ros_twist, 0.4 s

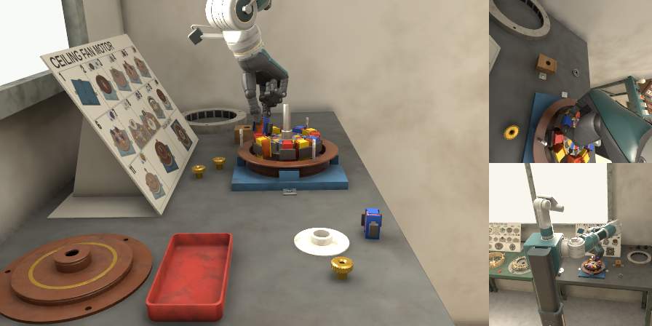R 508 -213 101, -5 26 -96, -50 -84 -20, 4, tips 15 33 124, 16 59 125, 6 45 62, -10 42 56, -22 41 51. Base. Camera 488 688 332, 6 -94 -34, -100 -5 -4

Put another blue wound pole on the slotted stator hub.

twist: {linear: {x: -0.009, y: 0.005, z: -0.004}, angular: {x: -0.05, y: 0.04, z: -0.03}}
gripper: {position: 0.000}
thumb: {thumb_x: 0.000, thumb_y: 0.000, thumb_z: 0.000}
index: {index_x: 0.000, index_y: 0.000, index_z: 0.000}
middle: {middle_x: 0.000, middle_y: 0.000, middle_z: 0.000}
ring: {ring_x: 0.000, ring_y: 0.000, ring_z: 0.000}
little: {little_x: 0.000, little_y: 0.000, little_z: 0.000}
cmd_vel: {linear: {x: 0.000, y: 0.000}, angular: {z: 0.000}}
